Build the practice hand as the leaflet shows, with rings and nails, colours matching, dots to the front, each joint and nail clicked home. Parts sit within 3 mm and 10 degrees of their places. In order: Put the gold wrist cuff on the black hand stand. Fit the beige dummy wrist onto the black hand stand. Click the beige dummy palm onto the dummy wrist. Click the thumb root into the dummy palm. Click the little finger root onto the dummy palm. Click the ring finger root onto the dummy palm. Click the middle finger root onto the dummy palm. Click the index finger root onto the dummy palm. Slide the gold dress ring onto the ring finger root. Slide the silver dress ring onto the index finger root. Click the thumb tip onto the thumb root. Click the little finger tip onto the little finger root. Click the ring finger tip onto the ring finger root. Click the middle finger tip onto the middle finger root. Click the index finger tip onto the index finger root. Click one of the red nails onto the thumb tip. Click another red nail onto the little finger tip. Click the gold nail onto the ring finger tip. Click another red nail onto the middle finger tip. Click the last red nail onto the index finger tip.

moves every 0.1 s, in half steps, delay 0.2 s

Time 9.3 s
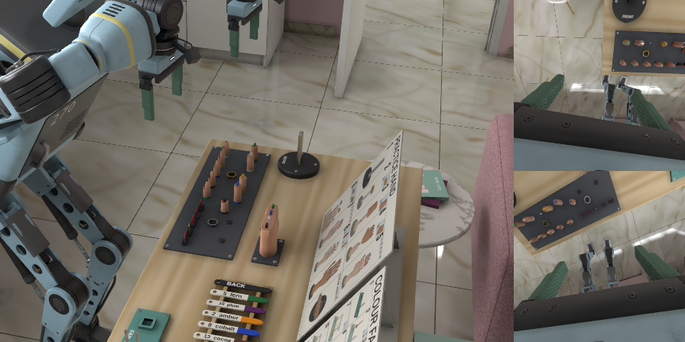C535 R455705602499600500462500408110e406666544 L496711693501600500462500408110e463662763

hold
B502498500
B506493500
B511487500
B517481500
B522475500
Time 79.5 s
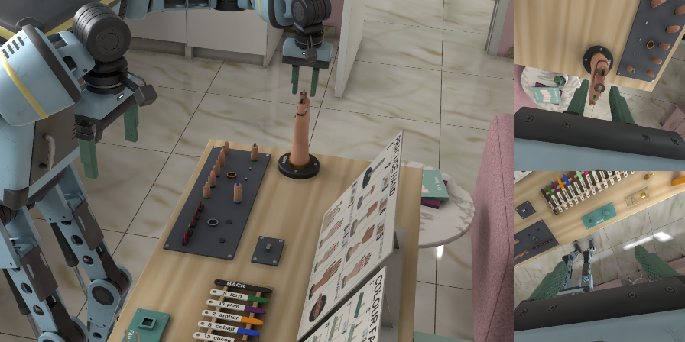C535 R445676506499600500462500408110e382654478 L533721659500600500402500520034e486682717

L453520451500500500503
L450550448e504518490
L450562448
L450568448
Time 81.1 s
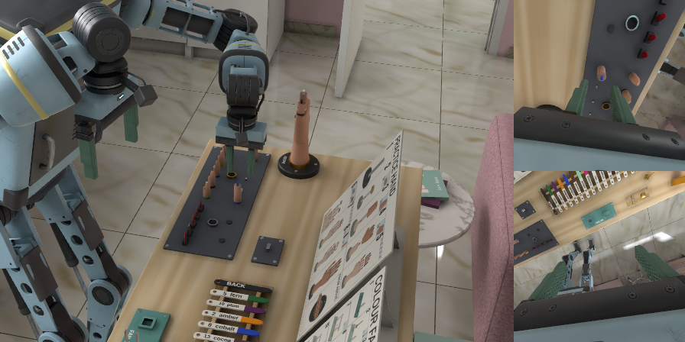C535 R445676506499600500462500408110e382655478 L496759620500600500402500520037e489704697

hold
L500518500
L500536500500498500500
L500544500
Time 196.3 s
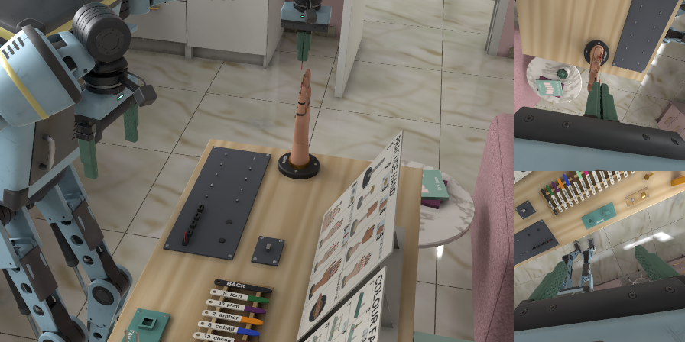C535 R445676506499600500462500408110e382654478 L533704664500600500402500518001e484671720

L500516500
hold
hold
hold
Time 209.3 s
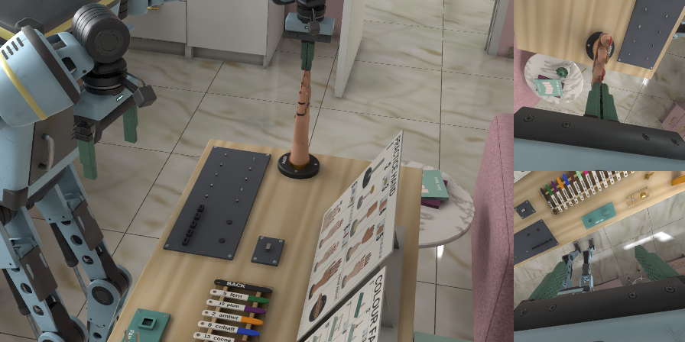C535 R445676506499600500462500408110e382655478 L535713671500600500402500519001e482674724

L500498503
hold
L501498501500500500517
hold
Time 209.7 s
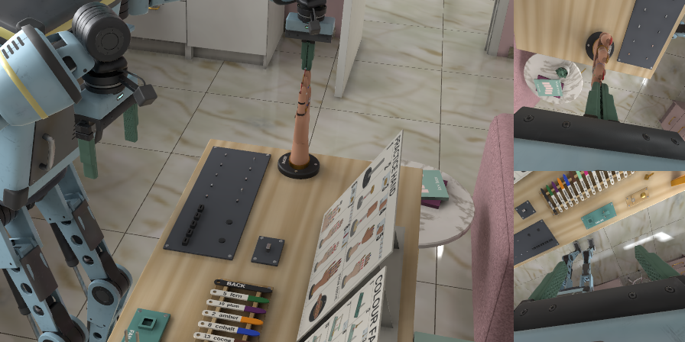C535 R445676506499600500462500408110e382654478 L535713671500600499402500519001e482674724

hold
hold
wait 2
L499476499
L493454498500500500518
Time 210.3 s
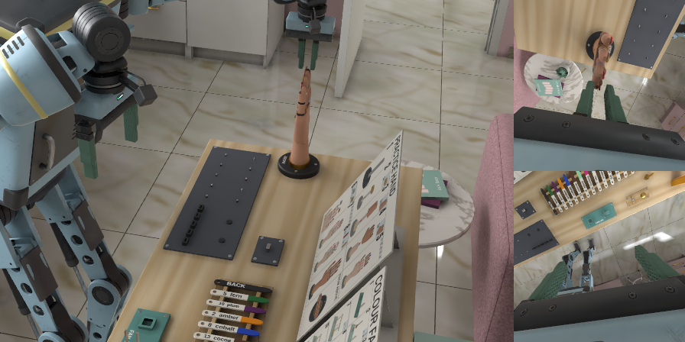C535 R445676506499600500462500408110e382654478 L535713671500600499402500519018e482674724

L476452493
L454466484
L431482478
L411494472e483492522
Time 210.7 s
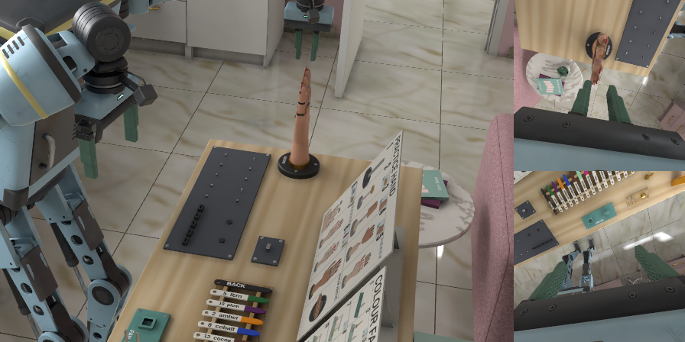C535 R445676506499600500462500408110e382654478 L531704670500600499402500519036e481672725

L407500470
L409500469
L425500475500500500500
L448502484
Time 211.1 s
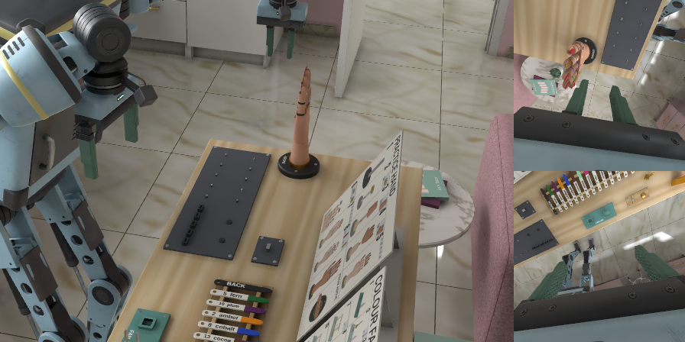C535 R445676506499600500462500408110e382655478 L513703663500600499402500519036e478671729

L473502490
hold
hold
hold
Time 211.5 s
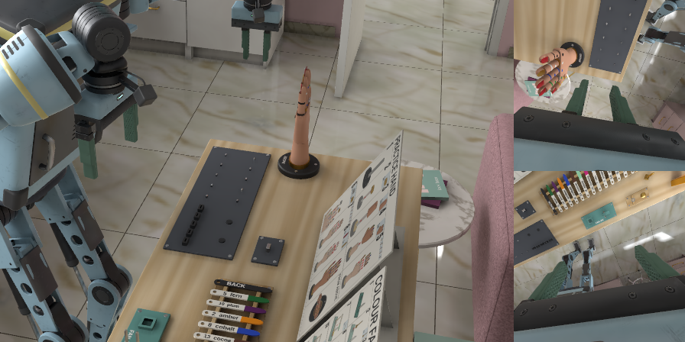C535 R445676506499600500462500408110e382655478 L503703660501600500402501519036e478671729

hold
hold
hold
hold
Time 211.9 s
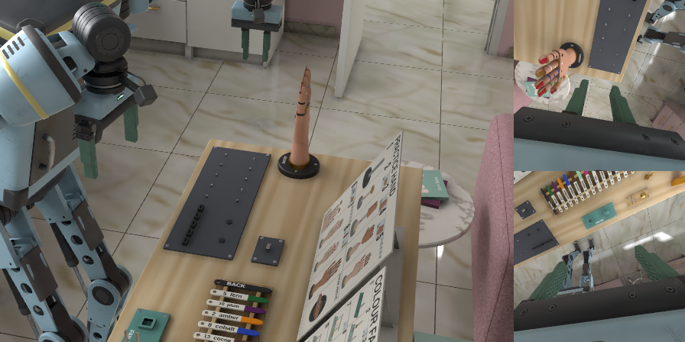C535 R445676506499600500462500408110e382655478 L503703660500600499402500519036e478671729

hold
hold
hold
hold
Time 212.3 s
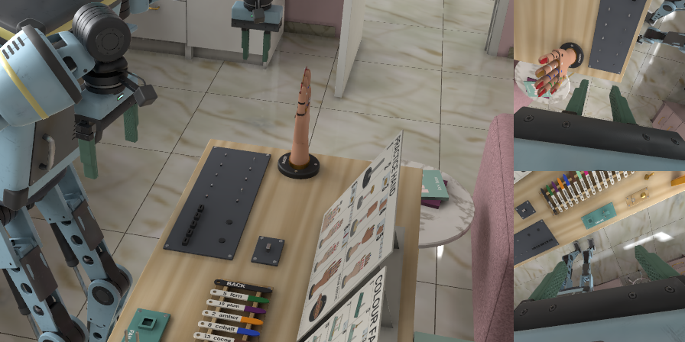C535 R445676506499600500462500408110e382655478 L503703660500600499402500519036e478671729

hold
hold
hold
hold
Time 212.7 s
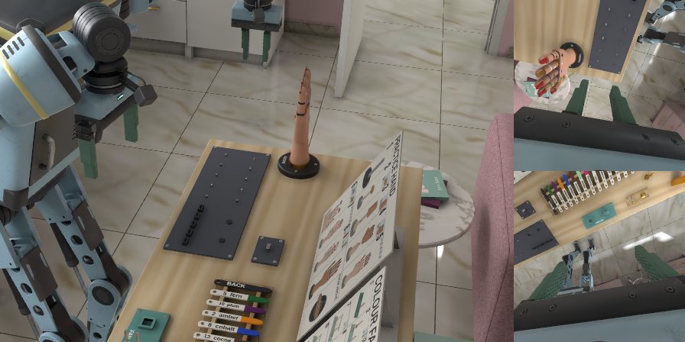C535 R445676506499600500462500408110e382655478 L503703660500600499402500519036e478671729

done
